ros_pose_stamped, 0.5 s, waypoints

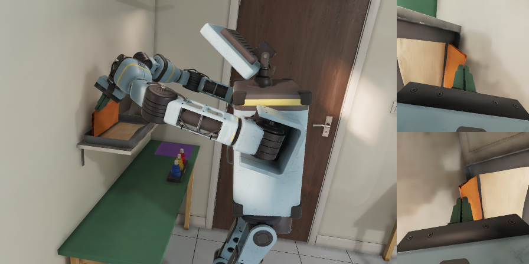R 626 -169 491, 54 -1 -84, -84 1 -54, 2. L 630 18 491, 54 -1 -84, 84 -1 54, 2. Base. Camera 128 1070 804, 9 -94 -33, -99 -12 9
right_pose: {position: {x: 0.6261, y: -0.1687, z: 0.4911}, orientation: {x: -0.674, y: 0.683, z: -0.203, w: 0.195}}
right_gripper: {position: 0.0017}
left_pose: {position: {x: 0.6303, y: 0.0184, z: 0.4909}, orientation: {x: 0.683, y: 0.675, z: 0.194, w: 0.201}}
left_gripper: {position: 0.0017}
base: {forward: 0.0000, left: 0.0000, turn_left: 0.000}

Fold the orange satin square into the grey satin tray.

right_pose: {position: {x: 0.5996, y: -0.1684, z: 0.4714}, orientation: {x: -0.673, y: 0.680, z: -0.207, w: 0.203}}
right_gripper: {position: 0.0000}
left_pose: {position: {x: 0.6038, y: 0.0186, z: 0.4718}, orientation: {x: 0.679, y: 0.676, z: 0.198, w: 0.208}}
left_gripper: {position: 0.0006}
base: {forward: 0.0000, left: 0.0001, turn_left: 0.000}
